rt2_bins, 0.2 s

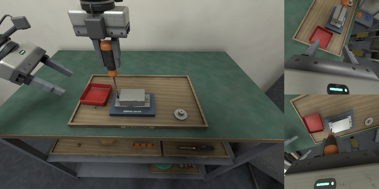R 406 105 199, 0 0 -100, -4 -100 0, 29. L 388 253 139, 13 -64 -75, -98 -21 0, 75. Base. Head 3 46. Camera 120 4 376, 69 4 -72, 6 -100 0

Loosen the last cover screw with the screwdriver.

0 129 128 128 128 128 217 211 128 128 128 128 128 128 80 128 128 128 128 128
